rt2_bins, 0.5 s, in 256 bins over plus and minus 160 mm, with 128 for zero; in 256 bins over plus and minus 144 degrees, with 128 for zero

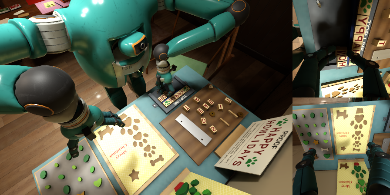R 371 -289 265, 0 0 -100, 0 100 0, 126, tips 0 -75 146, 12 74 147, -12 74 147. L 288 85 44, 24 -1 -97, 97 1 24, 26, tips 0 22 145, 12 -21 147, -12 -21 147. Base. Camera 557 -248 664, -43 32 -85, 63 78 -3

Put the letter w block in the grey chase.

0 128 128 128 128 128 128 0 128 128 128 128 128 128 128 128 128 129 126 126 128 128 128 232 128 128 128 128 128 128 128 128 128 128 128 128
